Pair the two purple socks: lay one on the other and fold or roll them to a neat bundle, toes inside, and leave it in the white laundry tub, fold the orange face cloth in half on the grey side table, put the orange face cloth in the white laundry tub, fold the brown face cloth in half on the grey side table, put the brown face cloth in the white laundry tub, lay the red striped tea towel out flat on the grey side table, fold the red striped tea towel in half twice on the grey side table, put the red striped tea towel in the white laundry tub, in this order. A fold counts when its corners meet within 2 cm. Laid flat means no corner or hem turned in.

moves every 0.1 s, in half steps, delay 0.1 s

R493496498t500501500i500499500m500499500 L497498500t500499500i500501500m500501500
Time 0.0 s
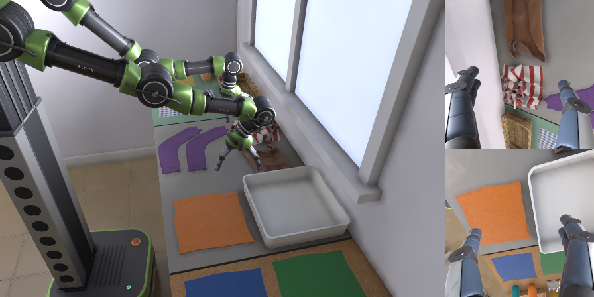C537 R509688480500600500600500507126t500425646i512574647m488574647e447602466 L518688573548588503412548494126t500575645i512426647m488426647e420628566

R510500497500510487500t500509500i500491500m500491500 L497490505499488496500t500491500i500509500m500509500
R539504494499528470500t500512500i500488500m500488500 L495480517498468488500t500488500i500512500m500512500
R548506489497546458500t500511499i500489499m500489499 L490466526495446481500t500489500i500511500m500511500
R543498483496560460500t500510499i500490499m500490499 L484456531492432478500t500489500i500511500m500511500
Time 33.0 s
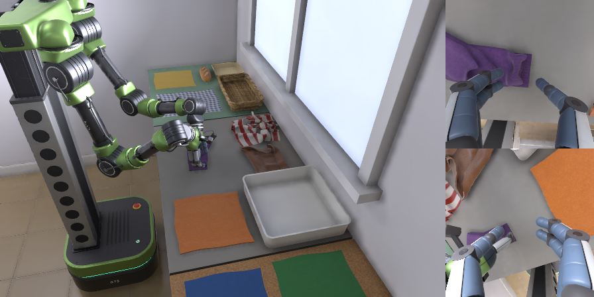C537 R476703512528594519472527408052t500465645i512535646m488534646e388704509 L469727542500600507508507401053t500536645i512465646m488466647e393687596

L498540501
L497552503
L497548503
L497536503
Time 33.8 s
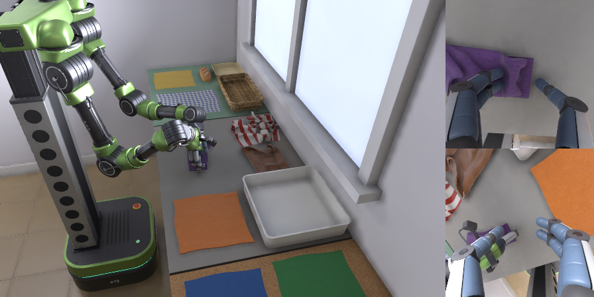C537 R476703512529594519472527408052t500465645i512535646m488534646e388704509 L469737541500600507508507401053t500535645i512465646m488465647e392688597

L498506510m500505500
L497506515t500496500i500505500m500505500
L495506517t500496500i500505500m500505500
L495506517t500496500i500505500m500505500
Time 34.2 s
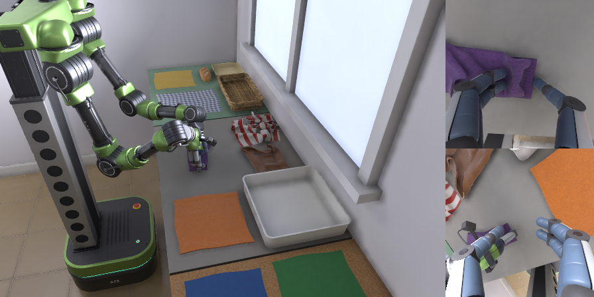C537 R476703512528594519472527408052t500465645i512535646m488534646e388704509 L469737542500600506508506401043t500531645i512471646m488471647e392688598

L495506517t500496500i500505500m500505500
L495506517t500496500i500504500m500505500
L495506517t500496500i500504500m500505500
L495506517t500496500i500504500m500504500
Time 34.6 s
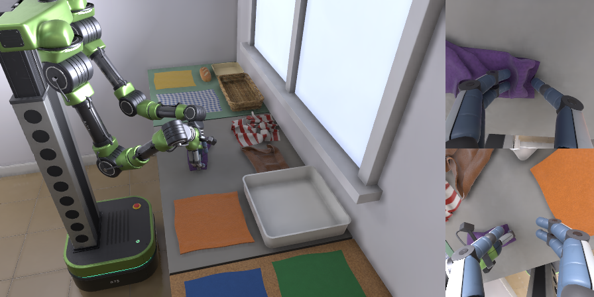C537 R476703512529594519472527408052t500465645i512535646m488534646e388704509 L469737544500600507508507401033t500528645i512477646m488478646e391689599

L495504517t500496501i500504501m500504501
L495504517t500496501i500503501m500503501
L495506517t500496501i500504501m500503501
L497506518t500495500i500504500m500504500
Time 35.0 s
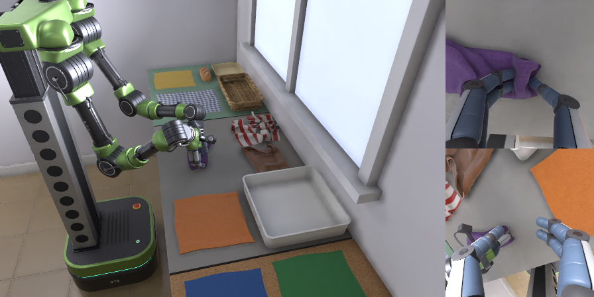C537 R476703512529594519472527408052t500465645i512535646m488534646e388704509 L468737546500600507508507401023t500524646i512483646m488484646e391690600

L495506517t500494499i500505500m500504500
L496506514t500494500i500504501m500504501
Lt500495500i500503501m500503501
Lt500495500i500504501m500503501
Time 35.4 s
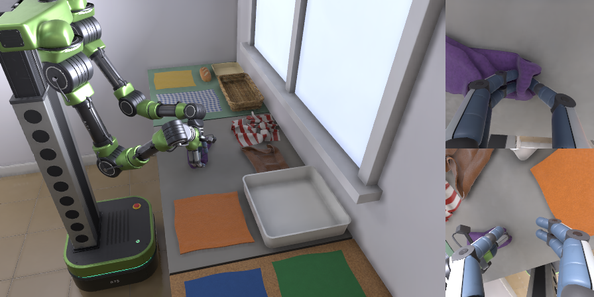C537 R476703512529594519472527408052t500465645i512535646m488534646e388704509 L468737548500600507509507401010t500518646i512490646m488491646e390690601

L497502505t500495500i500504501m500504501
L496488508t500494499i500505500m500504500
L496474514t500494500i500505500m500505500
L497462515t500494500i500506500m500506500
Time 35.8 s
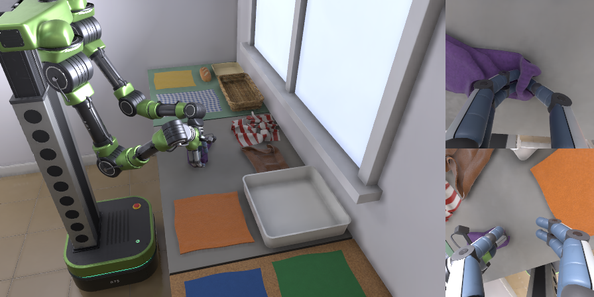C537 R476703512528594519472527408052t500465645i512535646m488534646e388704509 L468736549500600507509507401003t500514646i512493647m488494647e390690601

L497458515t500498499i500504499m500504499
L496470511t500491496i500508496m500507497
Lt500485494i500512495m500511495
Lt500482492i500514494m500513494
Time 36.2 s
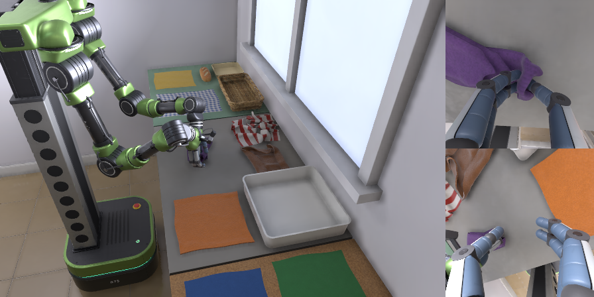C537 R476703512529594519472527408052t500465645i512535646m488534646e388704509 L468730551500600507508507401002t500513646i512495648m488495647e390691602

hold
hold
L499476527479502499500
L498454551456504497500
L498442577438504496500
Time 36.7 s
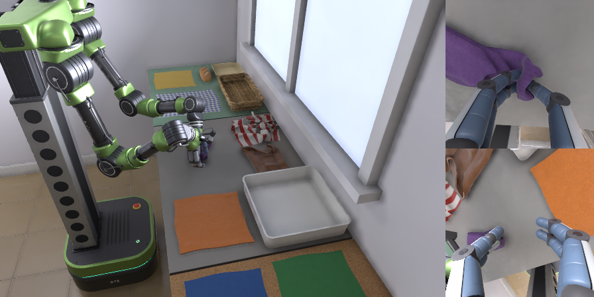C537 R476703512528594519472527408052t500465645i512535646m488534646e388704509 L468730551500600505508505400000t500513646i512495648m488496647e390691602

L497448585432504496500
L496466591431506497500
L496482593429506498500
L497498595431506497500
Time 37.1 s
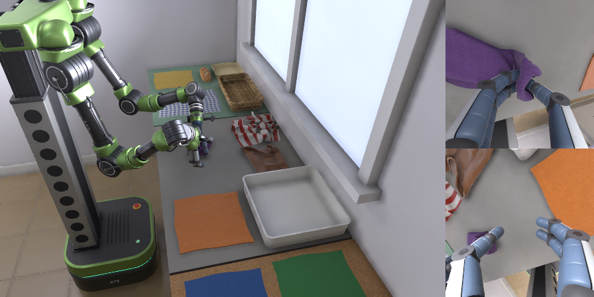C537 R476703512529594519472527408052t500465645i512535646m488534646e388704509 L468721564502595469505469405000t500512646i512495648m488496647e385696616

L498510597432504499500
L500520592436504498500
L498528587442504498500
L498532574449504498500
